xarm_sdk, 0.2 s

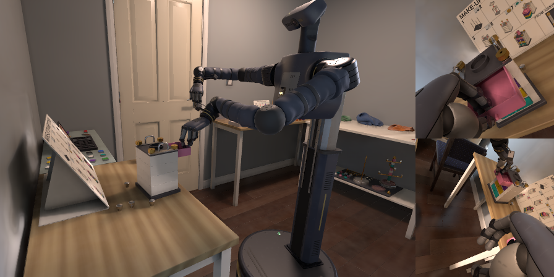R 420 -430 267, 0 1 -100, 34 94 1, 29, tips 15 25 124, 24 69 125, 6 69 125, -10 40 66, -22 40 59. L 577 22 157, 21 9 -97, -88 -41 -23, 0, tips 15 -41 125, 24 -53 125, 7 -54 126, -11 -43 56, -22 -42 51. Base. Camera 744 903 437, -27 -93 -26, -96 27 3
right.set_servo_cartesian([420.0, -430.4, 267.4, 179.7, 0.0, 160.1])
right.set_gripper_position(260)
right.move_thumb(15.0, 24.8, 124.2)
right.move_index(24.2, 69.4, 125.2)
right.move_middle(6.1, 68.9, 125.2)
right.move_ring(-9.9, 40.2, 65.6)
right.move_little(-21.7, 39.6, 59.1)
left.set_servo_cartesian([577.1, 21.9, 157.0, -166.6, -0.4, -65.2])
left.set_gripper_position(0)
left.move_thumb(14.9, -40.8, 124.6)
left.move_index(23.8, -53.2, 125.0)
left.move_middle(7.4, -54.3, 125.6)
left.move_ring(-10.5, -42.7, 55.9)
left.move_little(-22.2, -42.1, 50.6)
base.move(0.0, 0.0, 0.0)

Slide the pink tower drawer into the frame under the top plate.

right.set_servo_cartesian([419.9, -430.2, 267.5, 179.7, 0.0, 160.1])
right.set_gripper_position(258)
right.move_thumb(14.8, 24.7, 124.2)
right.move_index(24.1, 69.0, 125.1)
right.move_middle(6.1, 68.9, 125.1)
right.move_ring(-9.9, 40.2, 65.7)
right.move_little(-21.5, 39.7, 58.7)
left.set_servo_cartesian([600.6, 30.6, 157.8, -166.5, -0.4, -65.3])
left.move_thumb(17.6, -58.8, 117.5)
left.move_index(22.0, -44.8, 121.4)
left.move_middle(6.2, -46.3, 121.8)
left.move_ring(-10.7, -43.0, 55.9)
left.move_little(-21.5, -41.3, 51.0)
base.move(-0.1, 0.0, 0.0)
